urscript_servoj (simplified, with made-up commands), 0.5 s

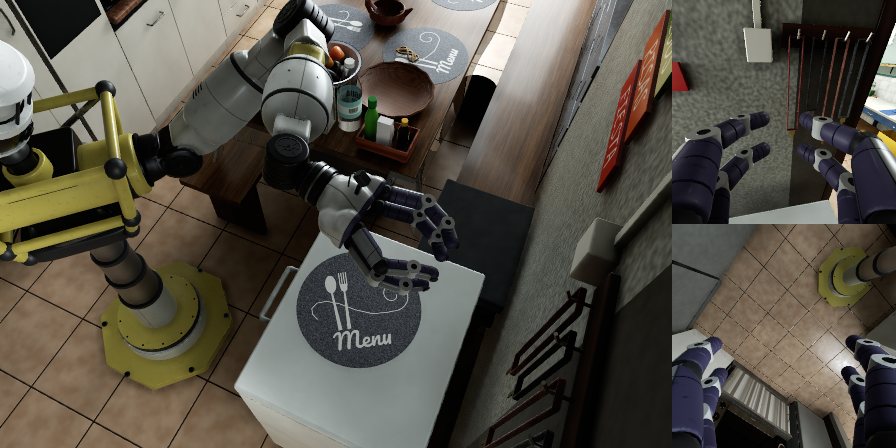R joints 30 133 -5 113 -44 100 104, 335 -647 1188, 0 0 -100, 0 100 0, 202, tips 29 -117 235, 29 116 235, -29 116 235, -29 -116 235. L joints 7 127 12 111 -125 62 -9, 724 797 1399, 78 60 -19, 61 -79 0, 49, tips 29 38 235, 29 -37 234, -29 -37 234, -29 37 234. Torso joints 483. Camera 1101 508 2240, -51 15 -84, 31 95 -3
right: servoj([0.5232, 2.3129, -0.0800, 1.9759, -0.7641, 1.7486, 1.8168])
right: rq_move(0)
right: set_thumb([0.029, -0.117, 0.235])
right: set_index([0.029, 0.116, 0.235])
right: set_middle([-0.029, 0.116, 0.235])
right: set_ring([-0.029, -0.116, 0.235])
left: servoj([0.1254, 2.2150, 0.2093, 1.9351, -2.1815, 1.0898, -0.1558])
left: rq_move(194)
left: set_thumb([0.029, 0.038, 0.235])
left: set_index([0.029, -0.037, 0.234])
left: set_middle([-0.029, -0.037, 0.234])
left: set_ring([-0.029, 0.037, 0.234])
set_torso([0.483])

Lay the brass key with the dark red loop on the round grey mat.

right: servoj([0.5283, 2.3101, -0.0835, 1.9751, -0.7629, 1.7484, 1.8161])
left: servoj([-0.2119, 2.3598, 0.3149, 1.6784, -2.3588, 1.0925, 0.0542])
left: rq_move(192)
left: set_index([0.029, -0.038, 0.235])
left: set_middle([-0.029, -0.038, 0.235])
left: set_ring([-0.029, 0.038, 0.235])
